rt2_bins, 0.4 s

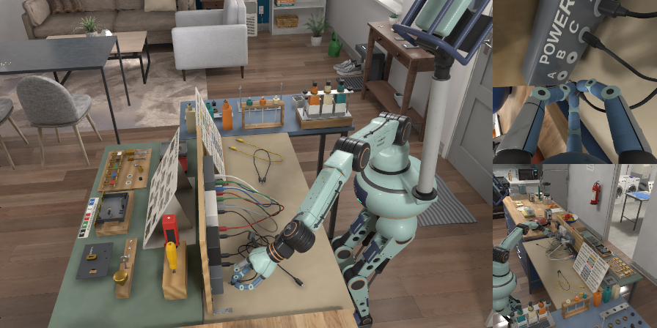R 651 497 936, 74 -2 -68, -68 1 -74, 6, tips 0 -7 145, 11 5 146, -12 5 146. Base. Camera 701 1352 1965, -8 -82 -57, -99 11 -2

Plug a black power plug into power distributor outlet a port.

0 134 129 131 127 111 125 255 128 128 128 128 129 128 129 129 127 128 128 128
